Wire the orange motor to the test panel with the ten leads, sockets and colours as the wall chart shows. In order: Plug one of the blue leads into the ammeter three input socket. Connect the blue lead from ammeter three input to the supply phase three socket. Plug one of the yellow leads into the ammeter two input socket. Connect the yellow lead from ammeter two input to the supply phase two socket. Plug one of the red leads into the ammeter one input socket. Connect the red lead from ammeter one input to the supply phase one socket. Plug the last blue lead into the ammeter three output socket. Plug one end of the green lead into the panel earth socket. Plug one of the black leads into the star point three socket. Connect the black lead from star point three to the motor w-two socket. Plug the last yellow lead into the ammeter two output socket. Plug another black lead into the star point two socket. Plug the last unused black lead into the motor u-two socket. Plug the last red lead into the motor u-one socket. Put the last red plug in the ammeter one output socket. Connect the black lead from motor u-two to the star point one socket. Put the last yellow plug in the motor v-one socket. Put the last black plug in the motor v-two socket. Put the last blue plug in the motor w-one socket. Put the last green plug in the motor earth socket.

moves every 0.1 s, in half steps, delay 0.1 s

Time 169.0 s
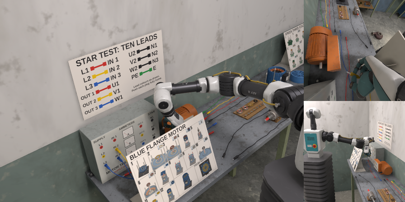C532 R502711523463590524593537504000t518536606i520556608m507546562r490543555l478542550e572651517

Rt503508496m500499501 B502492521
B503486535
B504480549
R496500501 B505476559
B507472568
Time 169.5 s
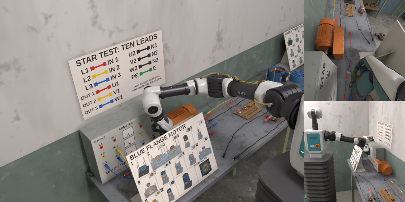C532 R485710514460590519591538515000t519536606i520555608m507545563r490543555l478542550e558651516

B507471571
B507471572
B507472571
B506474565
B505477557
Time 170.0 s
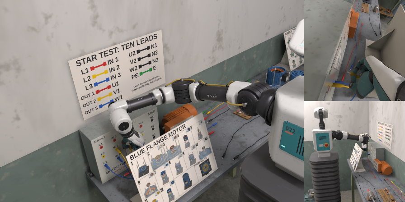C532 R451711488457590508585537538000t519536606i520555608m507545563r490543555l478542550e521651510

B504482545
R504494499500500502500 B503488532
B501494516
R507494497
hold
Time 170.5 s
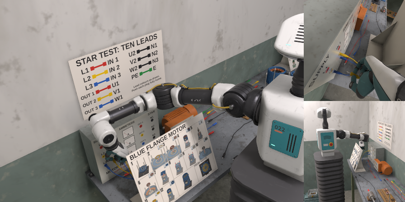C532 R437711473456590503579538548000t519536606i520555608m507545563r490543555l478542550e501650502

hold
hold
hold
hold
hold
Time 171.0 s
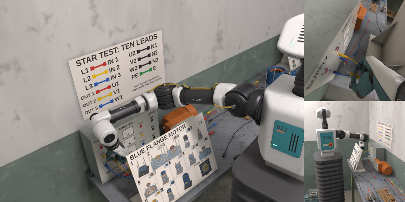C532 R438710473455589503579538548000t519536606i520555608m507545563r490543555l478542550e502650502

hold
hold
hold
R485502515500496500500
R468508528502494502500
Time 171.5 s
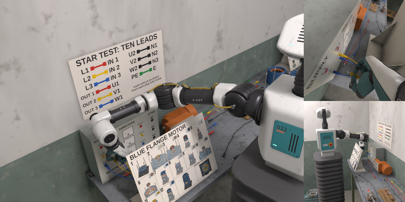C532 R438710473455589503579538548000t519536606i520555608m507545563r490543555l478542550e502650502

R466514528502494502500
R474516519502494502500t502510496i501490493
R482516510502494502500t502509496
R489516504502496502500t502508496i501491494
R494514501502496502500
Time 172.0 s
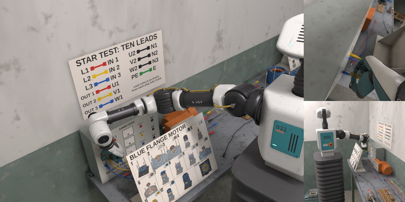C532 R430715479454589501576538553000t519536606i520555608m507545563r490543555l478542550e501655499

R496510499
R498508500
hold
R502500498500500502500
R502498498
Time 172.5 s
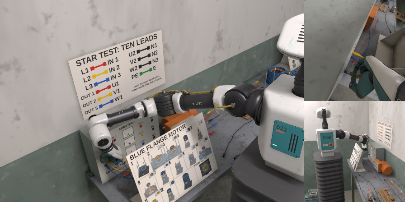C532 R429718479453589501575539554000t519536606i521555608m507545563r490543555l478542550e501657498

hold
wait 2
R502496500
R502496502
R499496504
R497496505
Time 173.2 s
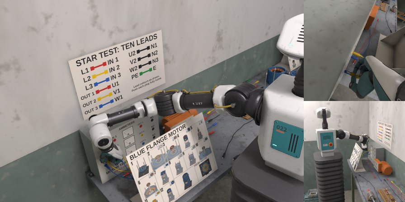C532 R428718480453588501574539554000t519536606i521555608m507545563r490543555l478542550e501657498

R497496505
R497496505
R497494505
R499492506500502498500
R499490504
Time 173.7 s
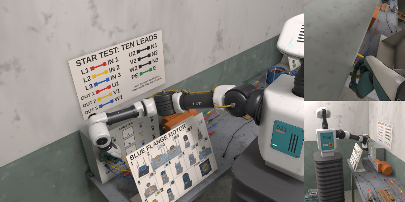C532 R427718482453588501574539554000t519536606i521555608m507545563r490543555l478542550e501657498

R499492504500502500500t503509496i500490493
R502494502t503511494i501488491
Rt504513493i502487490
Rt503516491i503486490
Rt504517490i504485489
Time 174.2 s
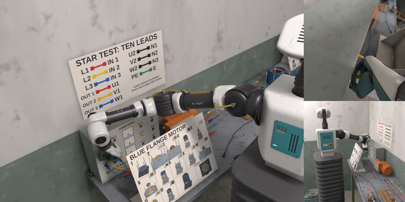C532 R427717482454589501575539553000t519536606i519555607m507545563r490543555l478542550e501657497

Rt504519488i504483487
Rt504519489
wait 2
R499496506
R496494509
R493494515
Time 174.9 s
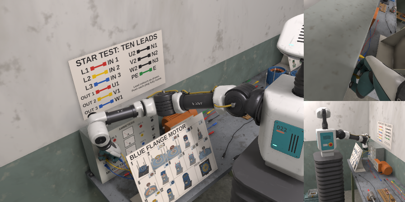C532 R426717482454589501575539553000t519536606i519555607m507545563r490543555l478542550e501657497

R492494517500498500500
R490494518502498502500
R487494522504496503500
R488494520504496503500
R490494518t502518488i504482487
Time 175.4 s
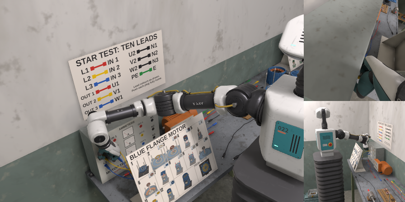C532 R425717484454589500574539555000t518537606i519556608m507545563r490543555l478542550e500657497

R491494516502498502500
hold
R496492507
hold
hold
R502494500
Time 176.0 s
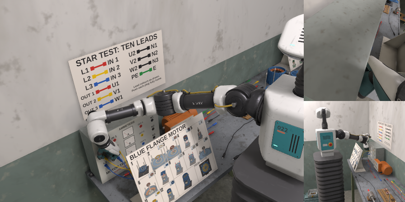C532 R424717485453588500573539556000t516538605i519556608m507545563r490543555l478542550e500656497

R507496493
R507496493
Rt503516490i504483488
R507494495t502512493i502487491m500501499
Rt502508495i502491494
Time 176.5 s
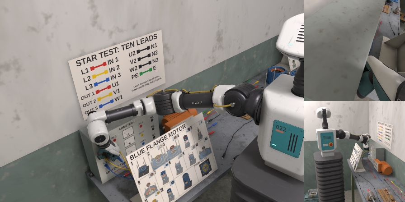C532 R425717485453588500573539556000t517537606i519556608m507545563r490543555l478542550e501656498

Rt501509494i502489493
Rt501512493i501487491
Rt502514492i502486490
Rt501507496i501492495
R502496498t501500500i501500500
